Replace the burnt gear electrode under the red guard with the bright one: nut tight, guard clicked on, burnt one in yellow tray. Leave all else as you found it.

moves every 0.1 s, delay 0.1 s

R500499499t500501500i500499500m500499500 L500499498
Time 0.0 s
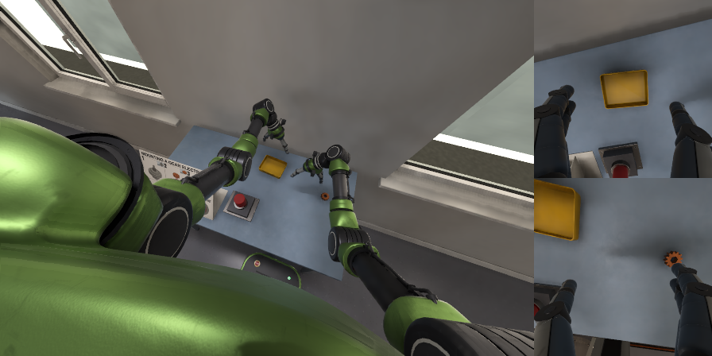C562 R553703360496600506599505485126t500425646i512574647m488574647e562644268 L514695408504599511579503439126t500575645i512426647m488426647e474626330

R497500497502499500500t500509500i500491500m500491500 L498495502501499500500
R493500494504497500500t500512500i500488500m500488500 L494490507503499499500
R485502489509494500500t500511500i500489500m500489500 L490483514505498499500
R476503484513491500500t500510499i500490499m500490499 L486479518506497498500
R469505480517489500500t500511500i500489500m500489500 L483475521508496498500
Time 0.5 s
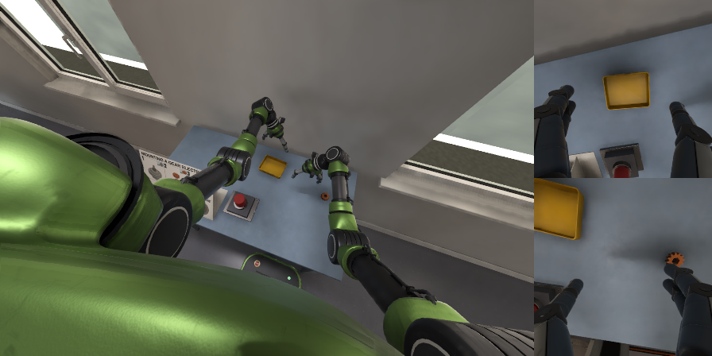C562 R551703359496599510599506488109t500436646i512562647m488562647e561646265 L513693410505599514580504440126t500575645i512426647m488426647e473626330

R466505478519488500500t500511500i500489500m500489500 L481471523509495498500
R465505477519488500500i500495500m500495500 L479468525510495498500
R466506477519488500500t500510500i500492500m500492500 L476465527510495498500
R466506478520487500500t500502500i500497500m500497500 L474463527511495498500
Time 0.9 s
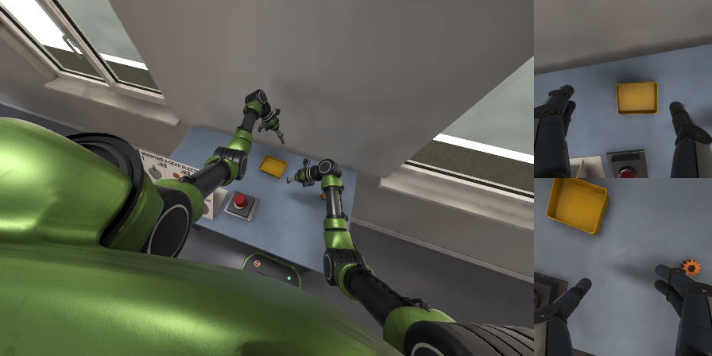C562 R541705354494596528600506501086t500448646i512551647m488551647e558652252 L507685419506597523583508444126t500575645i512426647m488426647e470626331

R466506478520487500500t500503500i500496500m500496500 L472461527511494498500
R466506478520487501500t500514499i500489500m500489500 L471460526512494498500
R466506478519488501500t500500499i500499500m500499500 L469458524512494498500
R470506480517489501500t500511499i500491500m500491500 L469458522512494499500
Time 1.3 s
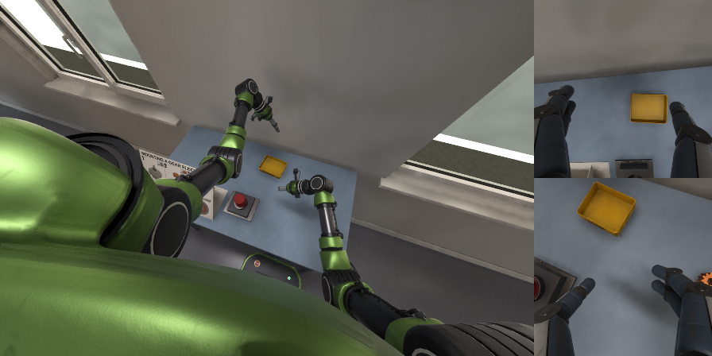C562 R530707348488588547598504517075t500454646i512546647m488546647e556655238 L498673428507594535586512451126t500575645i512426647m488426647e466626332

R476504484514491500500t500494500i500504500m500504500 L468458520512494499500
R484502489510494500500 L469460517511494499500
R492501494 L470461515511495499500
L472464513510495500500
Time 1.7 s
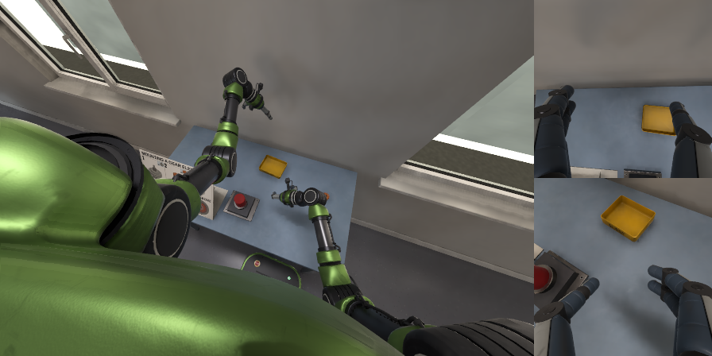C562 R521708343483579559596500528070t500456645i512544647m488544647e556657229 L488659436506588547589516458126t500575645i512426647m488426647e461626333

L474466511509496500500
Rt500499500 L477470508508496500500
L479473505507496500500
L485480503506497500500
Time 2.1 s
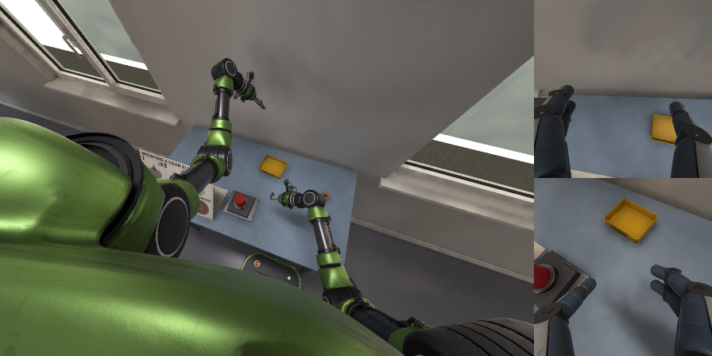C562 R520708343482577561596500529075t500453645i512546647m488546647e556657228 L479649440504583556591520464126t500575645i512426647m488426647e458626333

hold
L497494500
hold
hold
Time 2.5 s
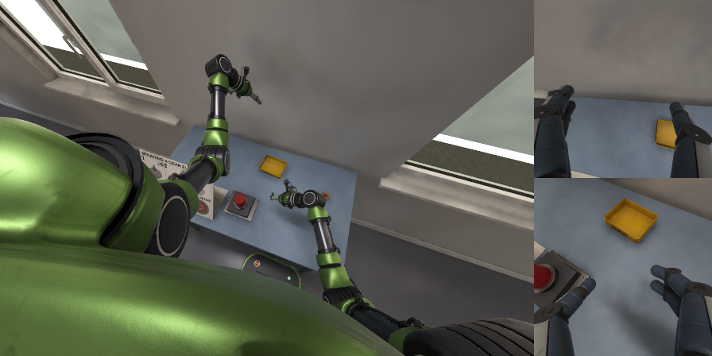C562 R520708343482577561596500529076t500453645i512546647m488546647e556657228 L476644442502580560592521468126t500575645i512426647m488426647e456626333

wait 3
L501498497
R500499497 L501498496
hold
L501498497
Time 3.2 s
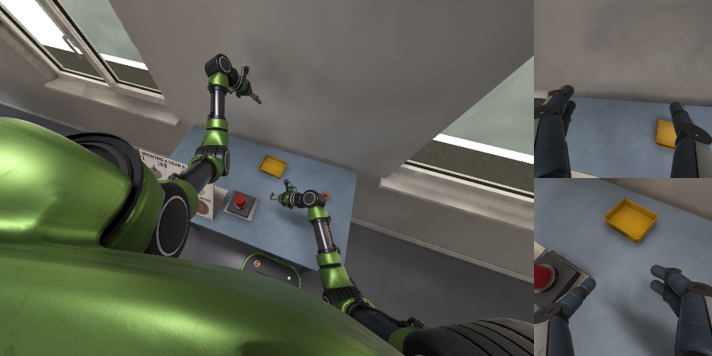C562 R520708342482577561596500529076t500453645i512546647m488546647e556657228 L475643442502580560592522468126t500575645i512426647m488426647e456626333

hold
R501499499
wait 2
B499500506
B498499519
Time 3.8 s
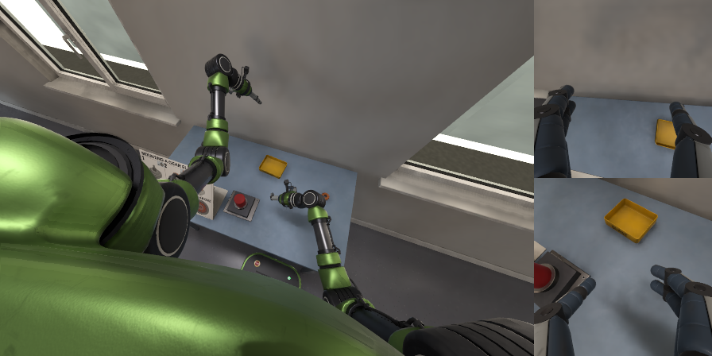C562 R520708342482577561596500529076t500453645i512546647m488546647e556657227 L476643441502580560592522468126t500575645i512426647m488426647e456626333

B497497536
B495496550
B494496561
B493496568
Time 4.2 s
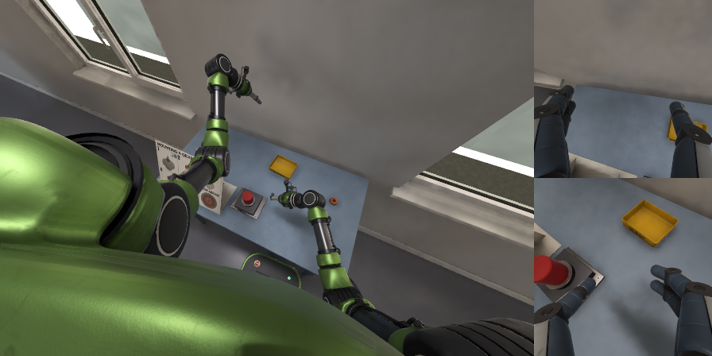C562 R520708342482577561596500529076t500453645i512546647m488546647e556657227 L475643441502580560592522468126t500575645i512426647m488426647e456626332

B493495571
B493495570
B494495565
B495496556
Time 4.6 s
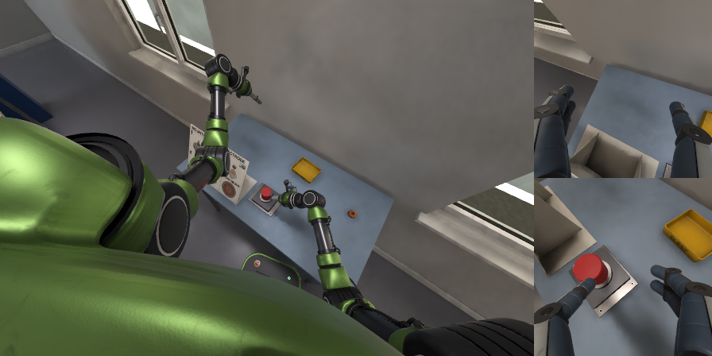C562 R520708342482577561596500529076t500453645i512546647m488546647e557657228 L476643441502580560592521468126t500575645i512426647m488426647e457626333

B496497544
B497498529
hold
hold
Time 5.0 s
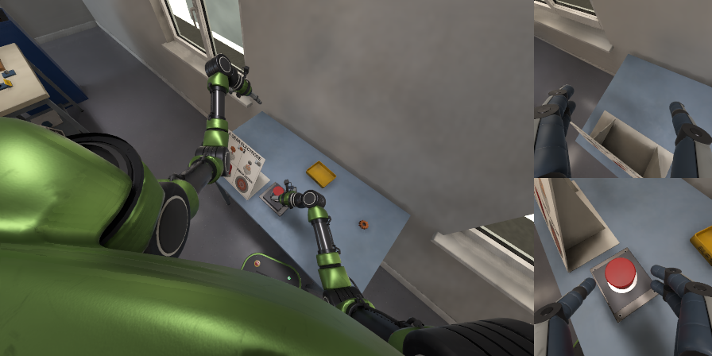C562 R520708343482577561596500529076t500453645i512546647m488546647e557657228 L476643442502580560592521468126t500575645i512426647m488426647e457626333

hold
hold
hold
hold
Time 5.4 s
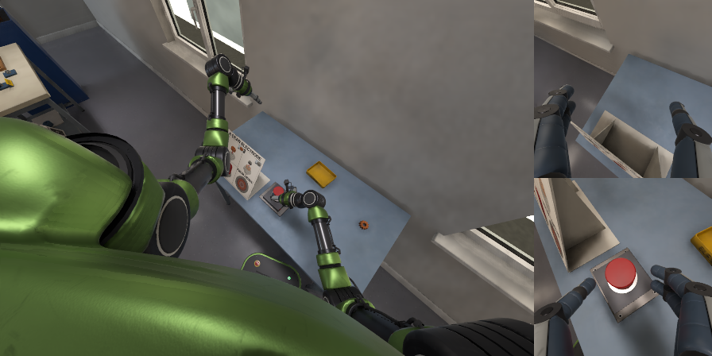C562 R520708342482577561596500529076t500453645i512546647m488546647e556657227 L476643441502580560592522468126t500575645i512426647m488426647e456626333

hold
hold
hold
hold
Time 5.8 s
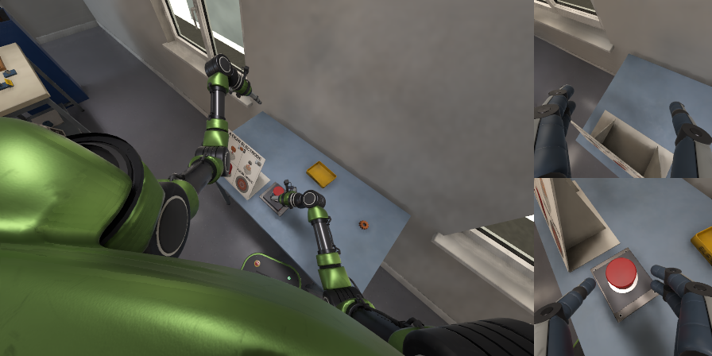C562 R520708342482577561596500529076t500453645i512546647m488546647e556657228 L476643441502580560592522468126t500575645i512426647m488426647e456626333

hold
R500504500t500503500i500497500m500497500
R499509502t500505500i500496500m500496500
R497517505i500496500m500496500
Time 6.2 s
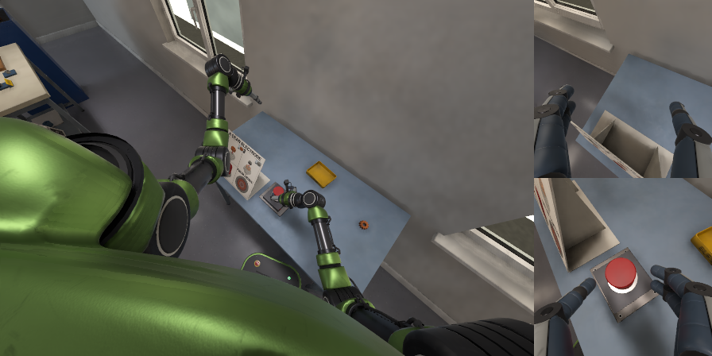C562 R520709342482577561596500529074t500454645i512545647m488545647e556657228 L476643441502580560592522468126t500575645i512426647m488426647e456626333

R496523508t500504500
R495528510t500512499i500491499m500491499
R495529510t500503500i500498500m500498500
R496525508t500498500
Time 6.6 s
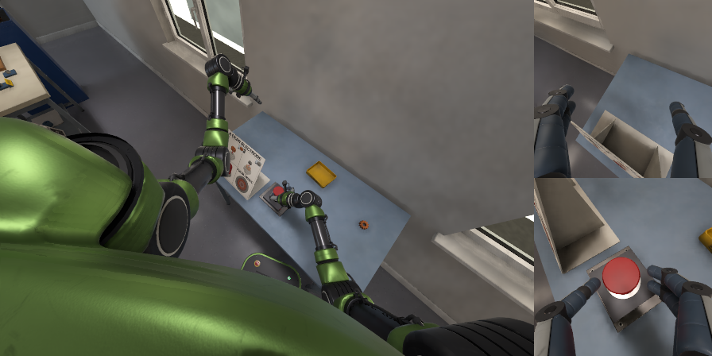C562 R519717345482578561596500529059t500462645i512539647m488539647e556656231 L476643441502580560592522468126t500575645i512426647m488426647e456626333

R497519506i500503500m500503500
Rt500495500
R500505501t500498500
R500501499
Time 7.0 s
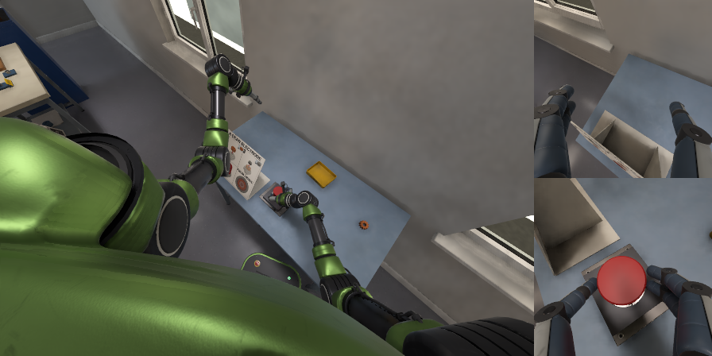C562 R517723348482577561596500529066t500458645i512541647m488541647e555656236 L476643441502580560592522468126t500575645i512426647m488426647e456626333

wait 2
Rt500504500i500496500m500496500
Rt500505500i500495500m500495500
Rt500505500i500495500m500495500
Rt500505500i500495500m500495500
